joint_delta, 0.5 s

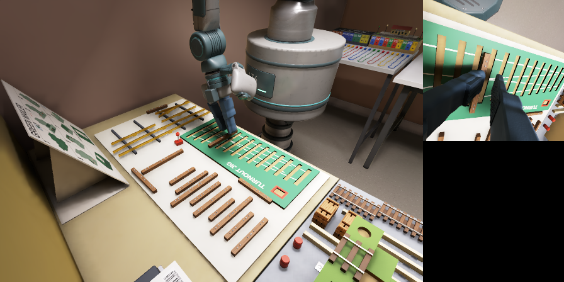R joints -4 48 133 87 22 -91, 378 118 733, -7 37 -93, -14 92 37, 15. Torso joints 172. Base. Camera 744 575 1126, -43 -67 -60, -83 56 -2

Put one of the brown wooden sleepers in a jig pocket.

R377511398437510701500 B500500500
